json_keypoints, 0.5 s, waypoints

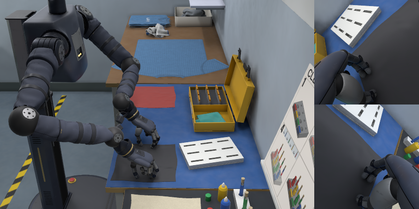R 430 -372 15, -1 0 -100, 98 19 -1, 34, tips 15 22 125, 24 71 125, 6 71 125, -10 40 66, -21 39 60. L 419 -166 15, 0 0 -100, -100 9 0, 34, tips 15 -23 125, 24 -71 125, 6 -72 126, -10 -40 66, -21 -39 59. Base. Camera 583 -1496 946, -8 87 -48, 100 8 -1
{"right": {"points": [430.2, -371.5, 135.2, 402.8, -376.6, 15.3, 456.3, -366.5, 15.1], "thumb": [14.7, 21.7, 124.6], "index": [23.7, 70.9, 125.1], "middle": [6.4, 71.3, 125.1], "ring": [-9.8, 40.1, 65.9], "little": [-21.4, 39.1, 60.1]}, "left": {"points": [418.2, -165.4, 135.5, 391.9, -163.1, 15.4, 445.4, -168.1, 15.6], "thumb": [14.8, -22.9, 124.6], "index": [23.7, -71.5, 125.4], "middle": [6.3, -72.0, 125.6], "ring": [-10.0, -40.1, 66.1], "little": [-21.3, -38.7, 59.3]}, "base": [0.0, 0.0, 0.000]}

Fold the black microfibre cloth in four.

{"right": {"points": [428.2, -372.0, 131.0, 412.7, -375.0, 11.0, 444.9, -368.7, 11.1], "thumb": [16.7, 40.6, 118.9], "index": [22.7, 61.8, 123.1], "middle": [6.4, 62.2, 121.9], "ring": [-9.8, 40.1, 62.9], "little": [-20.4, 39.1, 57.0]}, "left": {"points": [419.1, -165.6, 133.1, 396.9, -163.5, 13.1, 441.6, -167.7, 13.1], "thumb": [14.6, -27.5, 124.5], "index": [23.7, -66.4, 125.4], "middle": [6.3, -66.5, 125.4], "ring": [-10.1, -40.1, 65.9], "little": [-21.0, -38.7, 59.3]}, "base": [0.0, 0.0, 0.001]}
